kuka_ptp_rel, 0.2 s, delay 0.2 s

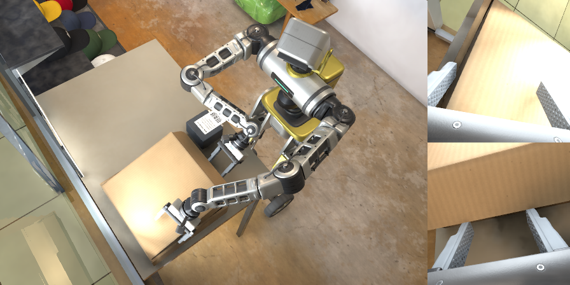R joints 83 5 -104 114 34 -96 -69, 415 46 116, 73 2 -69, 3 -100 0, 70. L joints 97 16 -125 53 -79 37 59, 692 140 106, 53 -12 -84, 23 -93 28, 106. Torso joints 453. Base. Camera 825 475 1403, -32 -36 -88, -81 59 5

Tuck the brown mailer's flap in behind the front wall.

R: PTP_REL {A1 0.45, A2 0.37, A3 1.19, A4 -0.38, A5 1.78, A6 0.42, A7 -1.25}
L: GRIP(106.0)
